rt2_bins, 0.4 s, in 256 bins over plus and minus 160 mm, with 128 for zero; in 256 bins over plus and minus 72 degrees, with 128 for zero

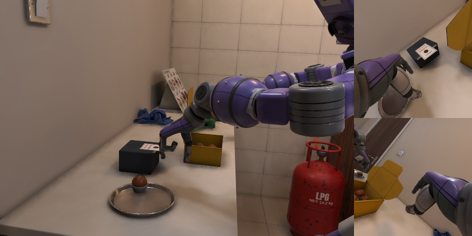R 594 -159 177, 49 56 -67, 45 50 74, 25, tips 15 19 124, 15 74 126, 6 43 74, -10 40 66. L 550 333 88, 1 -8 -100, -99 -15 0, 37, tips 15 -11 125, 14 -83 125, 6 -43 74, -10 -40 66. Base. Camera 176 1079 399, 43 -87 -22, -89 -45 5

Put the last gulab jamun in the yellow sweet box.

0 128 128 128 128 128 128 190 128 128 128 128 128 128 128 128 128 128 128 128 162 185 123 129 128 152 156 128 128 128 128 128 128 128 128 128 128 128 128 128 128 128
